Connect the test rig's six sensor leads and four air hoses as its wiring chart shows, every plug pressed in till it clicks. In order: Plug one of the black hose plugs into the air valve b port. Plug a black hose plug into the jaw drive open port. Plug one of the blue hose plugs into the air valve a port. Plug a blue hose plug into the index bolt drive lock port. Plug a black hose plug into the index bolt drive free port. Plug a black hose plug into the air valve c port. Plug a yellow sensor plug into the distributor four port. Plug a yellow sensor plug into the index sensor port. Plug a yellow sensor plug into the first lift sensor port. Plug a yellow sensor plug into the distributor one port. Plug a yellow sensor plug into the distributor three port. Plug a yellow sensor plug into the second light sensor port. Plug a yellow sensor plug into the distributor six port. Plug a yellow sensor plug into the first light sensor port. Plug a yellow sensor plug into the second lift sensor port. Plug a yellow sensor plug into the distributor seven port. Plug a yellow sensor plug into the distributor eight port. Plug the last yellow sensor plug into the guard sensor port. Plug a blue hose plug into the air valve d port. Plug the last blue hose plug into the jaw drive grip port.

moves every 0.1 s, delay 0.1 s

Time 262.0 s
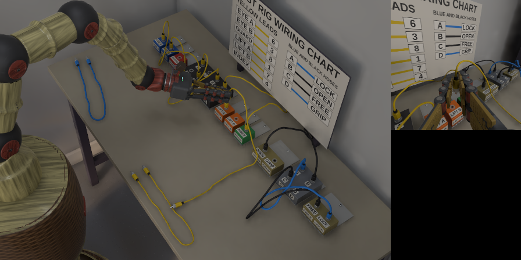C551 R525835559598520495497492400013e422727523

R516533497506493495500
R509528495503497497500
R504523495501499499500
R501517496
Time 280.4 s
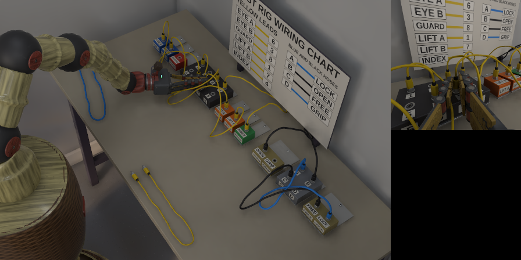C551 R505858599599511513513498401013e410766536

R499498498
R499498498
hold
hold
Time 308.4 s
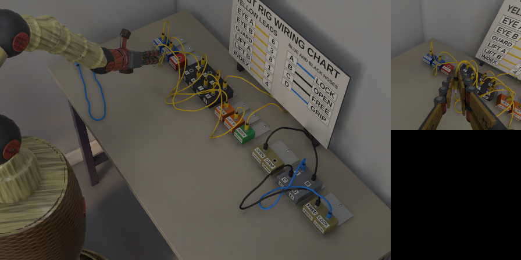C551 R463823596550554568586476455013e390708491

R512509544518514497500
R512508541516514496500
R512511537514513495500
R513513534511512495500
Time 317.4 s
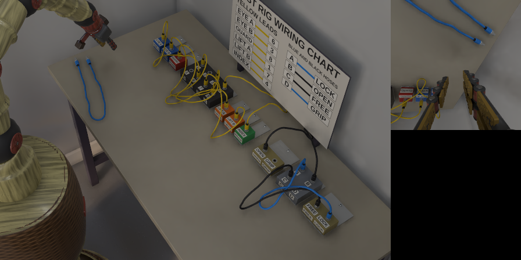C551 R419841630513588546419483556033e389707524

R491502500495489496500
R487503502492483494500
R482505504490477493500
R480507505489474493500
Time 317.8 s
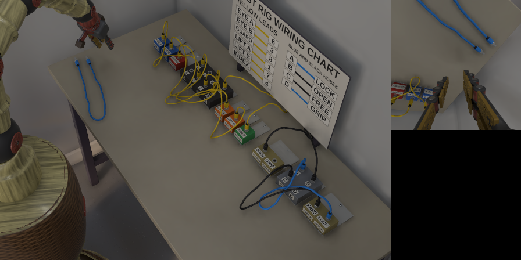C551 R416842631511591541409492542033e388708527

R479507506489473494500
R478507506490473495500
R476510507490474497500
R473515508491475500500
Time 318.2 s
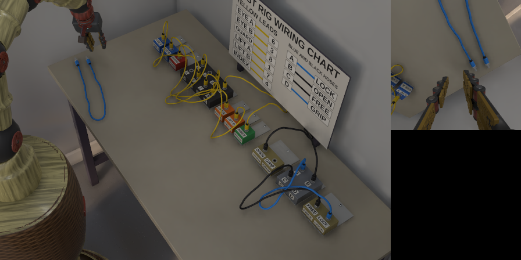C551 R407846634506596529400505504033e387712534

R474520508491478502500
R480524506493481503500
R489523503496485502500
R496519500498490501500
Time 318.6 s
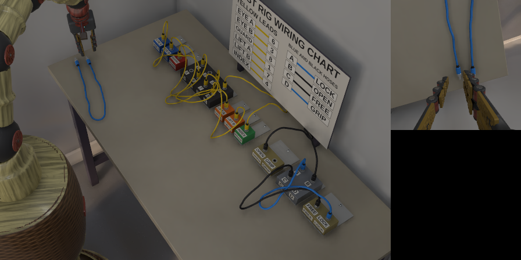C551 R397855638497599516404502471033e386721544

R499512499499494500500
hold
R499500499
hold
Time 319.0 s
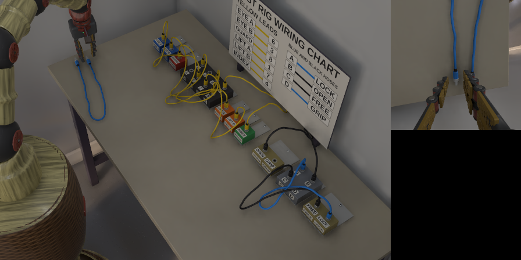C551 R396861638494599513408500461033e386726548

hold
hold
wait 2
R500503497
R501508496499500500500
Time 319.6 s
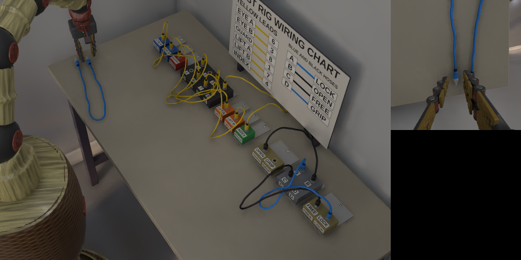C551 R396861638494599513408500461033e386726548

R501513496
R501513498
R500512498500500499500
R499509498
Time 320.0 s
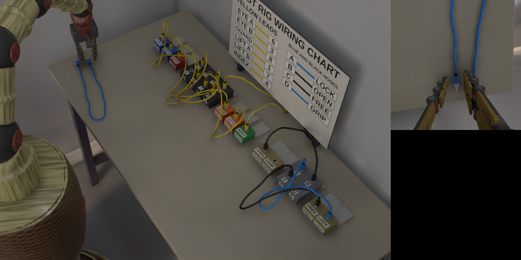C551 R397867637494599512408499461033e387730549

R498506498
R499505498
hold
hold
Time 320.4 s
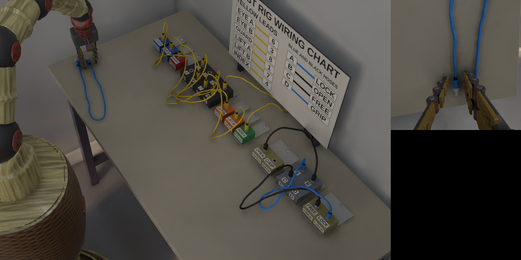C551 R397870637495599512408500461033e387732550

hold
R500501499500500500467
hold
hold
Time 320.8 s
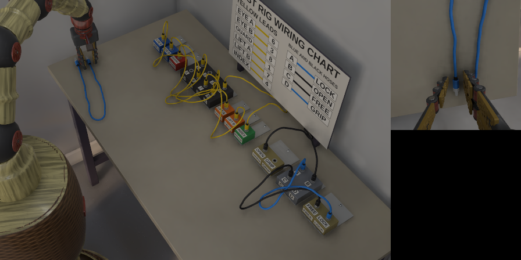C551 R397870637495599511408499461033e387732551

hold
hold
hold
hold
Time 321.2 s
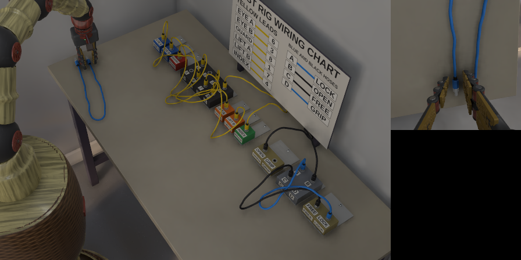C551 R396870637494599511408499461029e387733551

hold
hold
hold
hold
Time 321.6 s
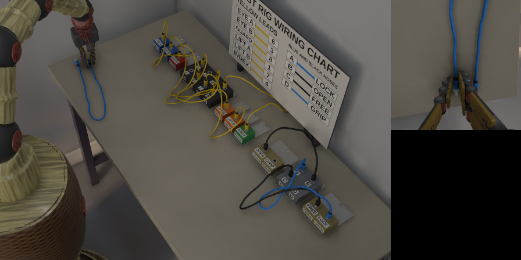C551 R397870637494599511408499461013e387733551

R500495499
R500490499
R499485499
R498482498
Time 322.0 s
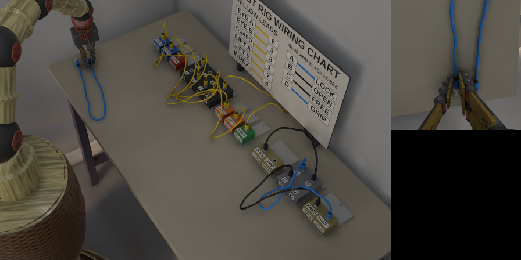C551 R397869637495599511408500461013e387731550

R499483498
R499486499
R500492499
hold
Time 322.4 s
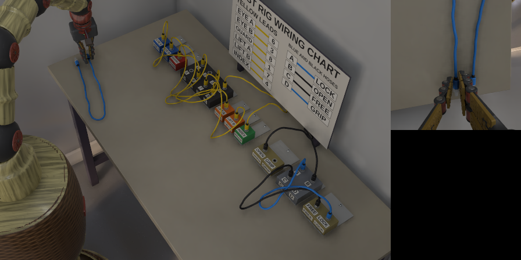C551 R397863637495599512408500461013e386727548

hold
hold
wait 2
R499498499
hold
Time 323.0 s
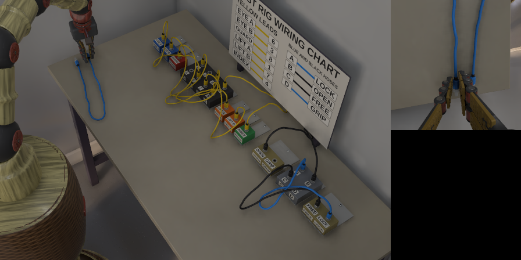C551 R397863637495599511408500461013e387727548

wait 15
R508493491500501500500
R517488482500503500500
R528482472501504499500
R534479465500505498500
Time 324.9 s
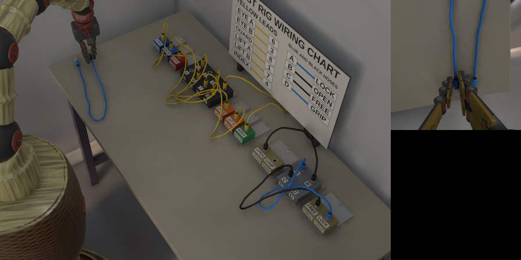C551 R400861634495599512407500463013e388724546

R537477459499504497500
R538478455498503495500
R538479452498503495500
R536480451498504496500
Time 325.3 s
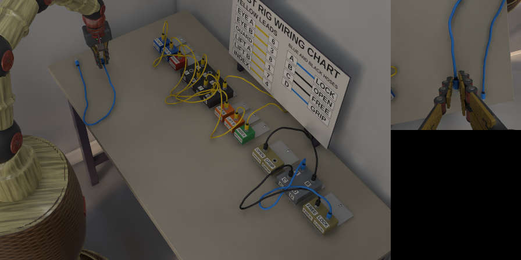C551 R416852618500599512405504468013e393712534

R535482449501507496500
R533484448505509496500
R532485447507510496500
R530487449508511495500
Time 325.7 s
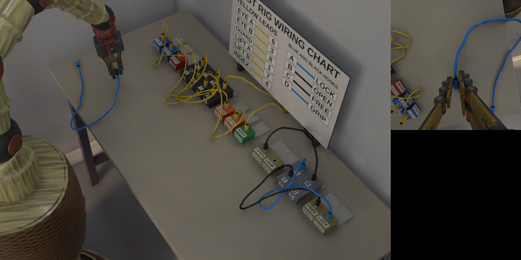C551 R431845597506599516403510477013e396701518

R523491459506509496500
R515494471504506497500
R512495478503505497500
R512495479503505497500
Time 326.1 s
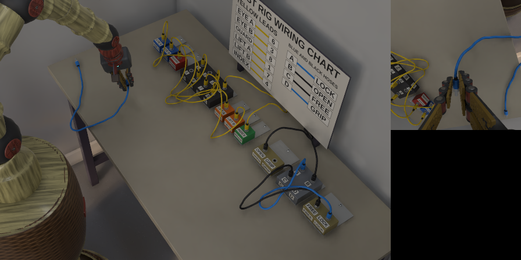C551 R441841579513596524402516491013e396695504

R514494475504506497500
R519493463506508495500
R525492452507511494500
R528491446508512492500
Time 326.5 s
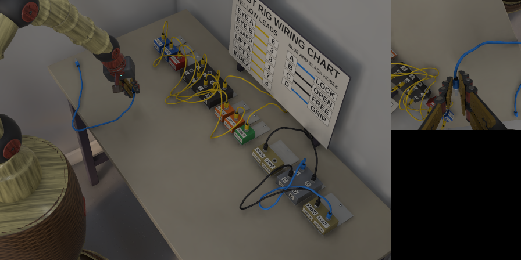C551 R447840568521593529402521501013e395692495

R529491445508511490500
R530492445505504487500
R534491442500498483500
R535491440497495480500e461531455
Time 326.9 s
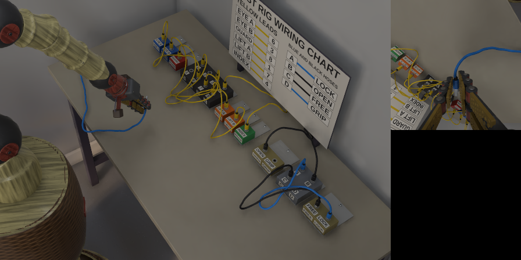C551 R458837547536586535407533516013e388694478

R538491437494494477500
R539492435492495476500
R537492436490496477500
R535491441488498478500
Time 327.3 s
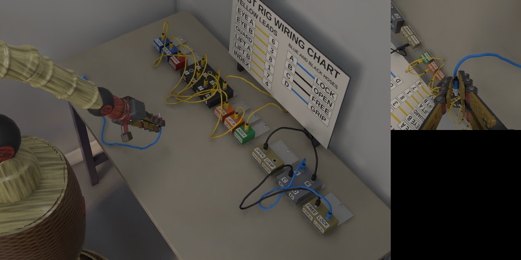C551 R470835525555575535418557506013e374703464

R535492446487499479500
R536493449486499480500
R535492452485498481500
R534492457482496482500
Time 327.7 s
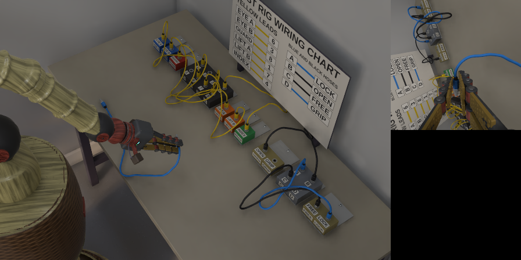C551 R485832503574562526438578491013e377703465

R532492463480493484500
R531493469479490486500
R532493472478488487500
R534493474477488487500
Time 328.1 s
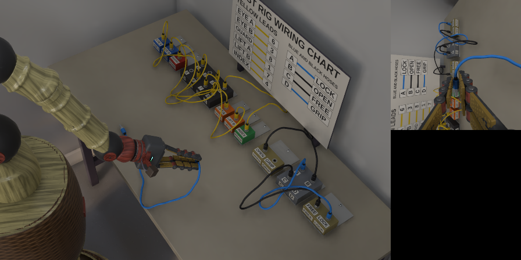C551 R499829487584550520459583463013e388705465

R536493475478488488500
R538493477479487488500
R541493480480486487500
R543494485480486487500
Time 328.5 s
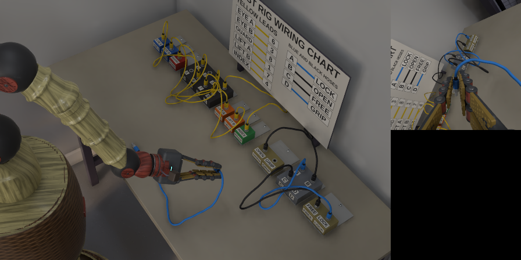C551 R514827477588541522483571432013e399709462

R546495489481486487500
R547495494483485486500
R548496499484484486500
R550496502485484486500
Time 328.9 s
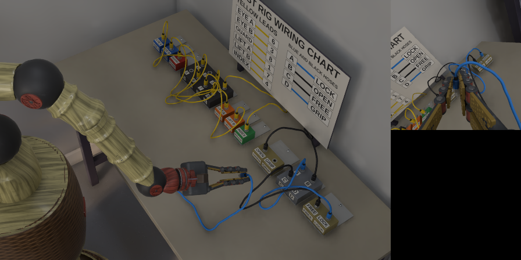C551 R534825472590532531512551415013e413717457

R552497504486484486500
R553499505487485486500
R554502506488485487500
R553508509490486487500
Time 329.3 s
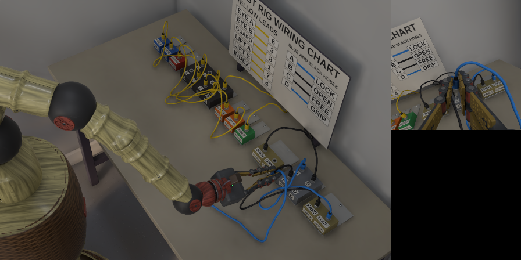C551 R556825474586522547540527413013e430730452

R549515513491486488500
R537526517493488489500
R524532519494490491500
R510535518496492493500
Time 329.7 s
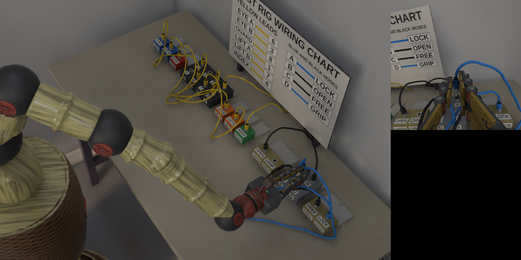C551 R577832478577515562561508421013e448749449

R502532515497494494500
R498529510
R498524506
R499517503499500500500
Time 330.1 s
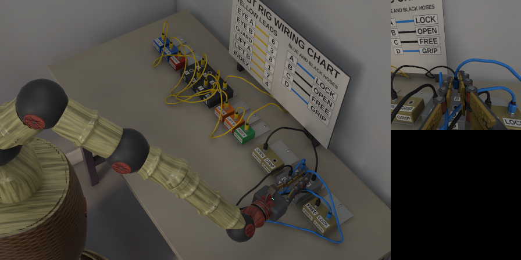C551 R580847484573512568568499427013e455765449

R499511502
Re532484496
R498501501
Re532480496
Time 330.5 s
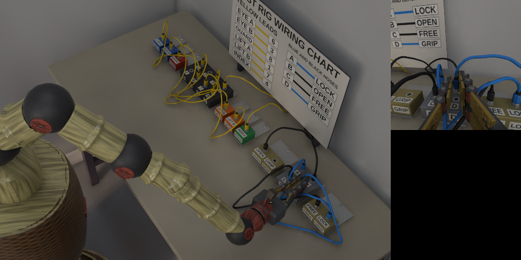C551 R580853484573512568568499427013e456769449

hold
Re532480496
Re532480496
Re532480496
Re532480496
hold
R499498501
R498498502
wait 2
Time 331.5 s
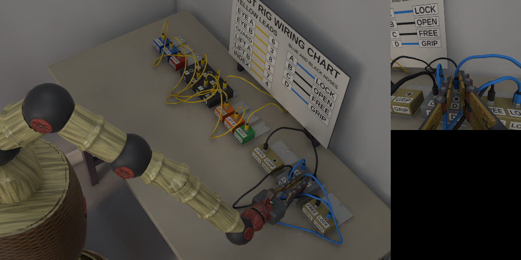C551 R580853485573513568568499427013e456769449

Re532480496
Re532480496
Re532480496
Re532480496
Re532480496
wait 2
R499500500499500499500
R500503499
R499504499499500499500
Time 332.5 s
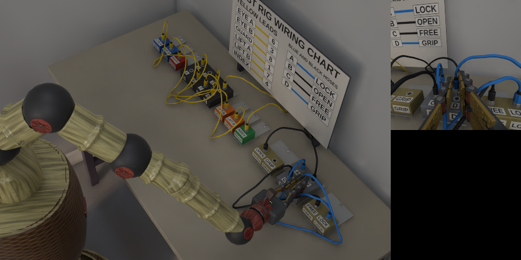C551 R580853485573513568568498427013e456769449

R499503500
R499502501
R499502501
R499503500
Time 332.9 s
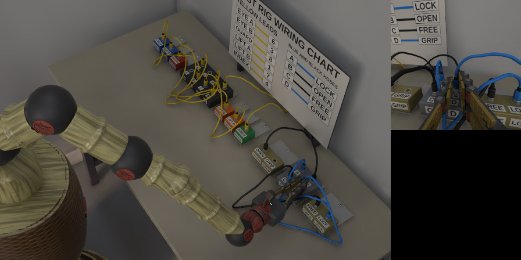C551 R580855485573513568568497427013e456771449

R498505500
R498509500
R498513500
R498518500
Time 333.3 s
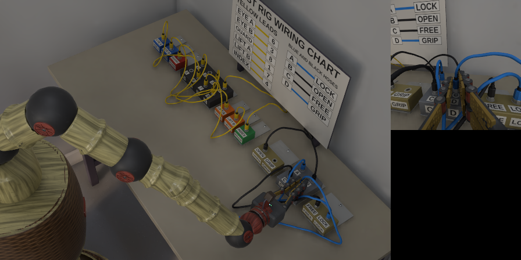C551 R580856485573511568569497427013e457773449

R497521499
R497519500
R497511499
R498503500
